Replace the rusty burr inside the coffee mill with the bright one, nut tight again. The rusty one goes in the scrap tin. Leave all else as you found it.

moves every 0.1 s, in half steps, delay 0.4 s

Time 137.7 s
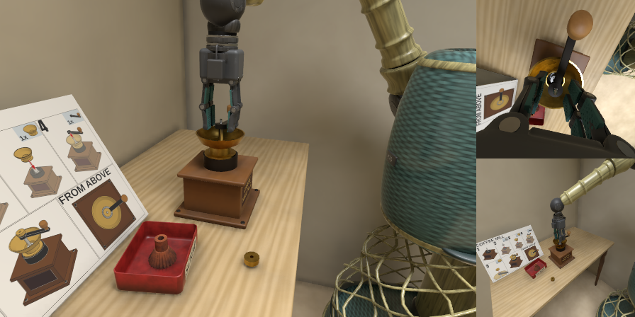C523 R493544405500600501597500476042e573438481

Re458538548
R500500500e457542546
Re458546544
Re460548540
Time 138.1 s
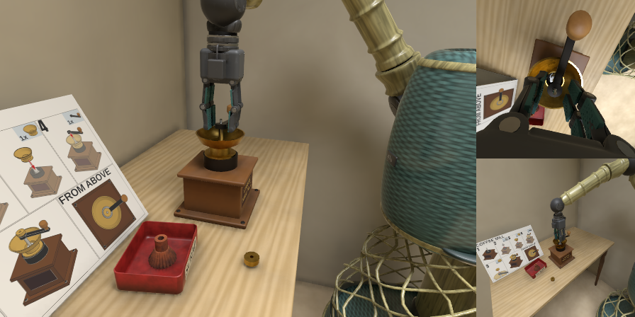C523 R493544405500600501597500476042e565445492

Re461550539
Re460554536
Re461556534
R500488500e472538524
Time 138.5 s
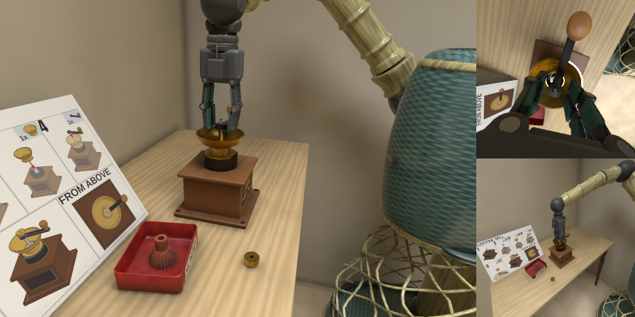C523 R493544405500600501597500476042e556454502

R500468500e495508511
R505446485496502503500
R513432464490506511500
R518452437483510521500e526466488
